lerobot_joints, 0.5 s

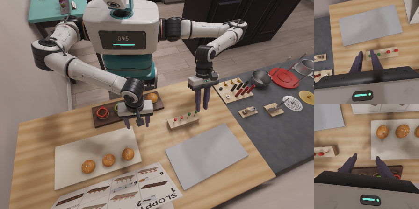R joints 107 -1 -104 71 -69 82 -116, 472 54 95, -1 0 -100, 8 -100 0, 74. L joints 134 85 -124 136 -104 84 -114, 405 364 121, 42 12 -90, 27 -96 0, 29. Torso joints 339. Base. Camera 774 89 736, -54 8 -84, 7 100 5
{"right_j1.pos": 106.9, "right_j2.pos": -0.8, "right_j3.pos": -104.5, "right_j4.pos": 71.4, "right_j5.pos": -68.7, "right_j6.pos": 82.1, "right_j7.pos": -116.0, "right_grip.pos": 58, "left_j1.pos": 134.0, "left_j2.pos": 85.0, "left_j3.pos": -123.7, "left_j4.pos": 135.6, "left_j5.pos": -104.0, "left_j6.pos": 83.9, "left_j7.pos": -114.3, "left_grip.pos": 23, "t1.pos": 338.7, "forward.pos": 0.0, "left.pos": 0.0, "turn_left.pos": 0.0}

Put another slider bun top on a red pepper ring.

{"right_j1.pos": 99.3, "right_j2.pos": -4.6, "right_j3.pos": -105.5, "right_j4.pos": 44.6, "right_j5.pos": -72.0, "right_j6.pos": 85.2, "right_j7.pos": -143.7, "right_grip.pos": 58, "left_j1.pos": 134.0, "left_j2.pos": 85.1, "left_j3.pos": -123.7, "left_j4.pos": 135.6, "left_j5.pos": -104.0, "left_j6.pos": 83.9, "left_j7.pos": -114.4, "left_grip.pos": 23, "t1.pos": 338.8, "forward.pos": 0.0, "left.pos": 0.0, "turn_left.pos": 0.0}
